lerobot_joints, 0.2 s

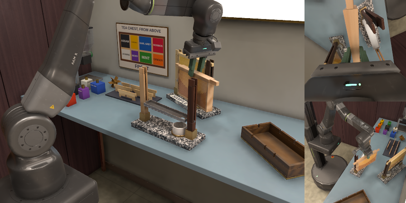R joints 18 39 57 14 82 97, 621 -194 250, 11 23 -97, -89 45 1, 25. Torso joints 428. Camera -254 -661 563, 73 56 -40, 60 -80 -2
{"j1.pos": 18.3, "j2.pos": 39.3, "j3.pos": 57.0, "j4.pos": 14.5, "j5.pos": 82.0, "j6.pos": 97.0, "grip.pos": 23, "t1.pos": 427.9}

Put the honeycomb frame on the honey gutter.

{"j1.pos": 14.6, "j2.pos": 37.0, "j3.pos": 58.0, "j4.pos": 14.9, "j5.pos": 85.6, "j6.pos": 87.2, "grip.pos": 0, "t1.pos": 428.2}
